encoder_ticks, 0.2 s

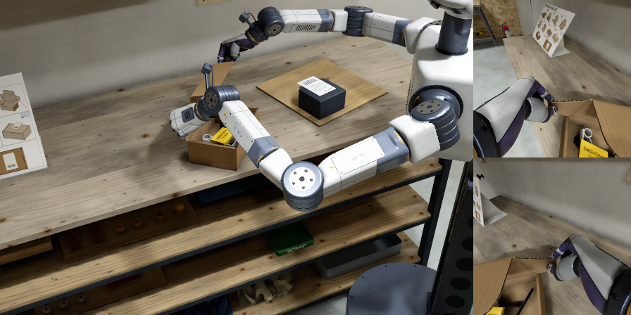R joints 76 42 -68 86 55 -59 89, 726 -180 180, 24 57 -78, 87 -49 -8, 0, tips 13 42 123, 16 53 125, 6 44 66, -10 40 58, -21 40 53. L joints 69 35 -55 83 49 -65 82, 733 155 180, 22 -57 -79, -89 -46 8, 0, tips 14 -42 124, 17 -54 125, 6 -44 64, -10 -41 57, -22 -41 51. Torso joints 692. Base. Camera 168 1437 1121, 24 -76 -61, -96 -28 -3
2910,2527,1272,3021,2675,1376,3055,0,13,42,123,16,53,125,6,44,66,-10,40,58,-21,40,53,2828,2448,1418,2993,2609,1305,2981,0,14,-42,124,17,-54,125,6,-44,64,-10,-41,57,-22,-41,51,692,0,0,2048

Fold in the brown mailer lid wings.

2906,2529,1269,3090,2616,1310,3174,0,18,62,114,20,34,115,6,44,64,-10,41,57,-21,41,52,2818,2449,1413,3063,2548,1245,3095,0,18,-63,115,20,-32,115,6,-45,63,-10,-41,57,-21,-41,51,692,0,0,2048
